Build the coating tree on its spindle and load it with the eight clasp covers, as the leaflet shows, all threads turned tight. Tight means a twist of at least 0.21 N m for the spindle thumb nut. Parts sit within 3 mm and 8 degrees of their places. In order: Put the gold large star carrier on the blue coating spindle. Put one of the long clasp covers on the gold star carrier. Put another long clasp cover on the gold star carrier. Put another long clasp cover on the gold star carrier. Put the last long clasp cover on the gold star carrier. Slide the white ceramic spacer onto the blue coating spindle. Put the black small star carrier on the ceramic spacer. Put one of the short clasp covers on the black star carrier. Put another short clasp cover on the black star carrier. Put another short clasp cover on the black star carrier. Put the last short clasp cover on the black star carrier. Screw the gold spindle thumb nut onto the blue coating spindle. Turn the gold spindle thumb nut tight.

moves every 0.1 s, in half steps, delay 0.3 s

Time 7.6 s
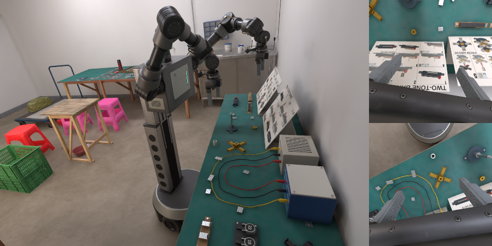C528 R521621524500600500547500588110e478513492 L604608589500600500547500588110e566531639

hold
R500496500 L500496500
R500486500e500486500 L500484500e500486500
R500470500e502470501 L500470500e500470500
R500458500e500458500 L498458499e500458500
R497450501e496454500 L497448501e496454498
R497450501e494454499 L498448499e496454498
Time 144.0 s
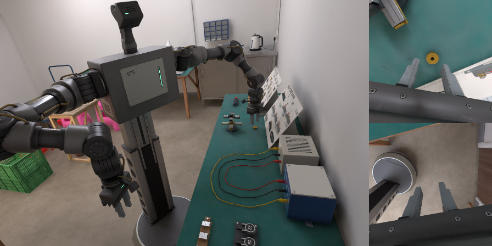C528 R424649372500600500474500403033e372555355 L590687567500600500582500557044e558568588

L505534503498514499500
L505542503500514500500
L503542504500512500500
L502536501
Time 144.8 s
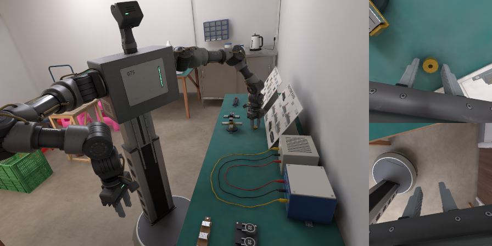C528 R424649372500600500474500403033e372555355 L591699567500600500588500548044e561575581

L500500500
L500500500500502500460
L500500500500502500460
L500500500500500500461
hold
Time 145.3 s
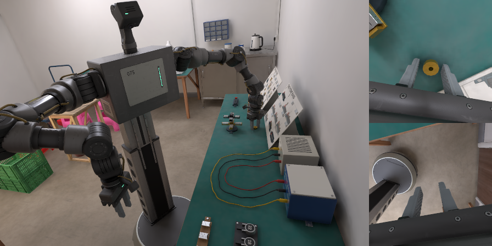C528 R424649372500600500474500403033e372555355 L591699567500600499588500548044e561576581

L500498500
L500480500
L500460500501498498500
L498434499501490498500
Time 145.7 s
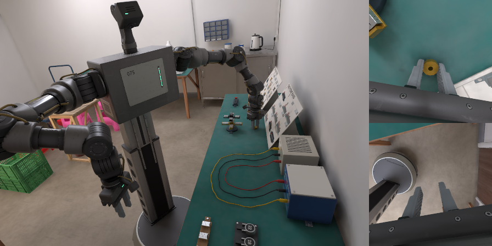C528 R424649372500600500474500403033e372555355 L591699567500600499588500547027e561576581

L497414501500480500500
L492402502500466500500
L485402503499456502500
L472404506499450502500e454466557
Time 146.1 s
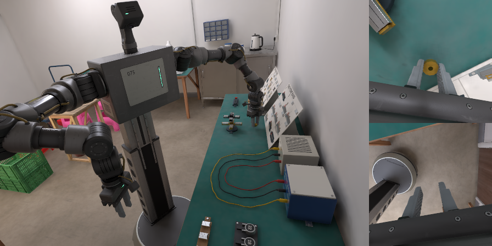C528 R424649372500600500474500403033e372555355 L591689567501600500585499552027e558567589

L458410507499448502500e446474560
L437430512500450500500e442476558
L419448516499448502500e441472552
L406474520499448502500e442478546
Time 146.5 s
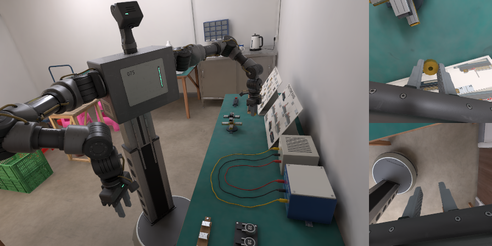C528 R424649372500600500474500403033e371556355 L587668568501600500564499577027e548559601

L401492520499450502500e441484543
L409504518499458502500e447490535
L422510515499468502500
L442516512500480500500
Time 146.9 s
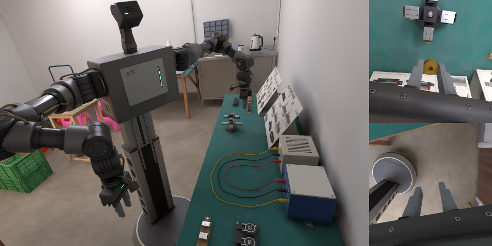C528 R424649372500600500474500403033e372555355 L569659572501600500531499595027e535555612

L462518507
L483512502
hold
L500500500
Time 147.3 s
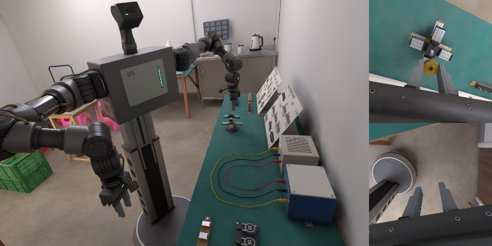C528 R424649372500600500474500403033e371555355 L554661575501600500511500599027e529553615

hold
hold
L498510499499500502500
L499520497
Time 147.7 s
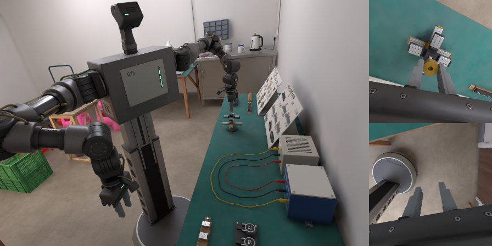C528 R424649372500600500474500403033e371555355 L553663575501600500511500599027e528553616

L501522498
L501520498
L500516500
L500514500
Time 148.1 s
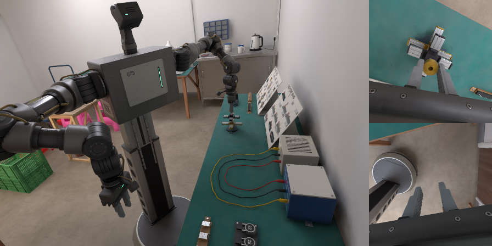C528 R424649372500600500474500403033e371555355 L553666575500600500511500599027e530555614

hold
L500504500
hold
hold
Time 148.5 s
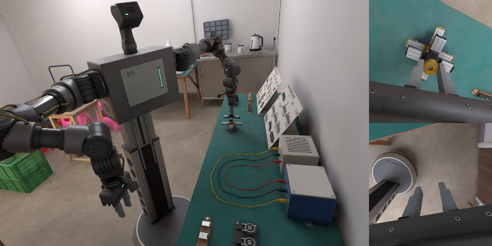C528 R424649372500600500474500403033e371555355 L553669575500600500511500599027e532555613

L500504500500526500500
L500504500500554500500e503504499
L500504500500580500500
L500504500500596500500
L500504500500606500500e504496497
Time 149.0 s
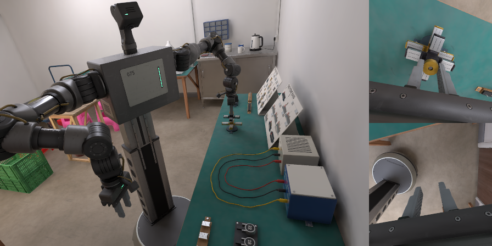C528 R424649372500600500474500403033e372555355 L553669575500600500530500595027e532555613

L500504500500606500500
L500504500500606500500
L500504500500608500500e507498495
L500504500500608500500
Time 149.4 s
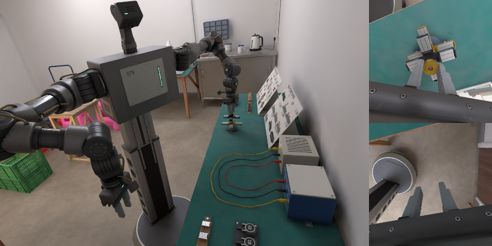C528 R424649372500600500474500403033e372555355 L553669575500600500586500551027e533554613

L502504501500606500500
L502504501500606500500e504500497
L502504501500606500500
L502504501500606500500
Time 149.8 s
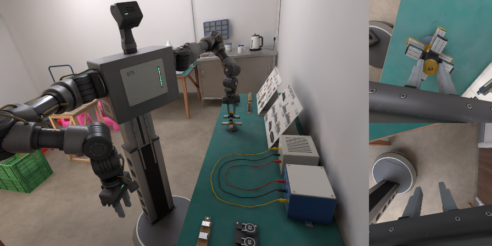C528 R424649372500600500474500403033e372555355 L553669575500600500597500475027e534553612

L502502501500606500500
L502502501500606500500e504498497
L503502499500608500500
L503502499500606500500
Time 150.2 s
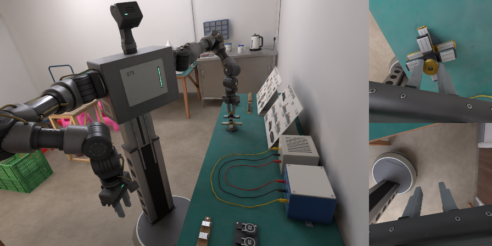C528 R424649372500600500474500403033e371555355 L552669575500600500552500414027e535552611

L503502499500606500500e504498497
L503502499500606500500
L503502499500606500500
L503502499500604500500e504498497
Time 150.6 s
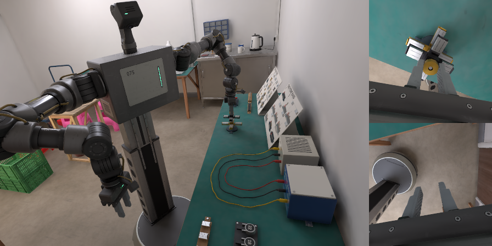C528 R424649372500600500474500403033e372555355 L552669575500600500476500403027e536551611

L503502499500604500500
L501502498500606500500
L501502498500606500500
L501502498500606500500e504498497
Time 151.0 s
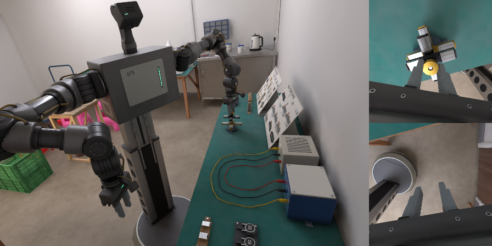C528 R424649372500600500474500403033e372555355 L552669575500600500415500448027e536551610

L501502498500602500500
L501502498500588500500
L501502498500568500500
L501502498500540500500e500506500
